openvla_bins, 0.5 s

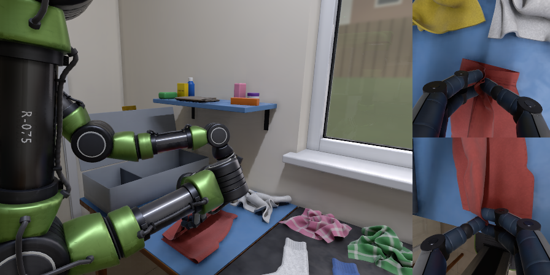R -55 218 691, -19 76 63, 75 53 -40, 0, tips 0 -4 140, 12 7 144, -12 5 144. L 59 199 891, -11 78 61, 77 46 -45, 0, tips 0 7 143, 12 -7 145, -12 -7 145. Base. Camera 467, 1 -98 -22

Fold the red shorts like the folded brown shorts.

141 149 120 132 126 131 0 128 128 128 128 128 128 128 128 128 136 139 124 137 124 133 0 128 128 128 128 128 128 128 128 128 128 128 128
